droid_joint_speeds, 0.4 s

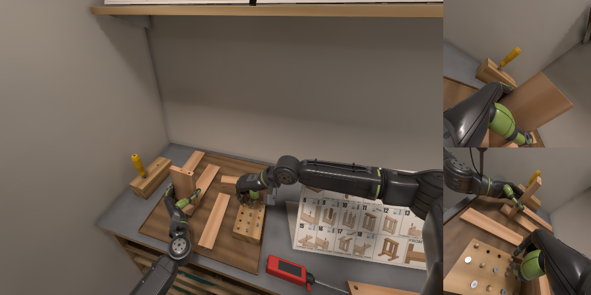R joints 71 59 -90 106 75 -40 0, 472 -190 83, 0 -1 -100, 65 76 0, 5, tips 15 32 124, 15 61 126, 6 44 74, -10 40 66, -22 39 60. L joints 14 6 -44 83 103 43 1, 571 14 99, 80 -59 0, -59 -80 0, 87, tips 15 5 124, 21 -105 125, 4 -89 126, -12 -93 122, -29 -97 106. Torso joints 453. Base. Head -13 38. Camera 107 -21 635, 77 -17 -61, -22 -98 0

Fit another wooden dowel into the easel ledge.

[-0.07, -0.03, -0.02, -0.05, -0.05, 0.06, -0.01, 0.95, 0.000, 0.000, 0.000, 0.000, 0.000, 0.000, 0.000, 0.000, 0.000, 0.000, 0.000, 0.000, 0.000, 0.000, 0.000, 0.00, 0.00, 0.00, 0.00, 0.00, 0.00, 0.00, 0.26, 0.000, 0.000, 0.000, 0.000, 0.000, 0.000, 0.000, 0.000, 0.000, 0.000, 0.000, 0.000, 0.000, 0.000, 0.000, 0.000, 0.000, 0.000, 0.000, 0.00, 0.00]
